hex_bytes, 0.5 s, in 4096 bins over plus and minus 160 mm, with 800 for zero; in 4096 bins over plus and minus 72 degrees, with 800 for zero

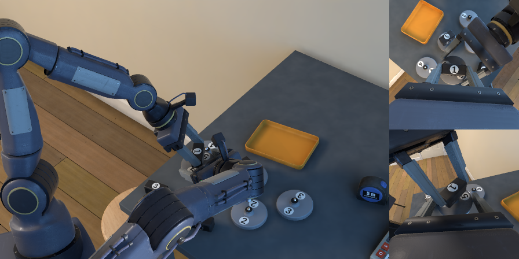R -116 1195 1083, -52 48 70, 80 0 60, 89. L -120 1155 1087, 49 87 -6, -12 0 -99, 59. Camera 2162, -8 70 71, 99 11 0

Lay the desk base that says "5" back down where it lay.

8008007FF8008008005618068048089A980451D922
